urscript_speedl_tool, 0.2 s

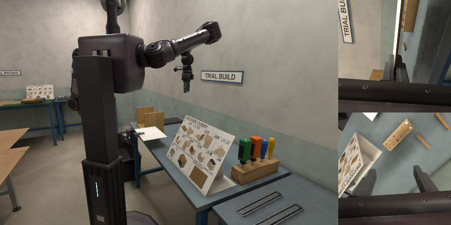R 123 145 1215, 0 100 0, 34 0 94, 70. L -199 473 1218, 91 0 41, 0 100 0, 2. Base. Camera 556, 0 24 97, 100 0 0

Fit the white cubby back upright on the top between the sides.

speedl(in_tool([-0.002, 0.000, 0.001, 0.00, 0.00, 0.00]), a=5) # right
rq_move(93) # right
speedl(in_tool([0.002, 0.000, 0.002, 0.00, 0.00, 0.00]), a=5) # left
rq_move(255) # left
set_base([-0.001, 0.007, -0.03])
